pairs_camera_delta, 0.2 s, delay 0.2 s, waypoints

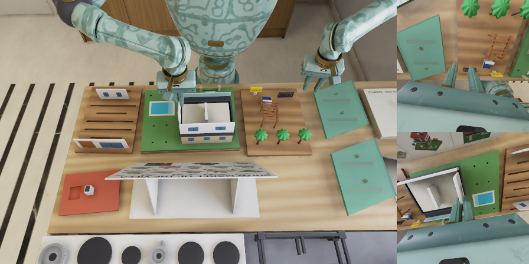R -62 -96 855, 2 52 85, -100 4 0, 5. L 380 -151 892, 2 50 87, -98 -17 12, 26. Base. Camera 878, -2 -49 -87

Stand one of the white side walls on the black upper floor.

R: position x=+1 y=+10 z=+19 rotation rx=-0.2 ry=+0.1 rz=-0.1 grip=-5 | L: position x=+0 y=+0 z=+0 rotation rx=-0.8 ry=-0.4 rz=-0.2 | base forward=+0 left=+0 turn_left=+0.0
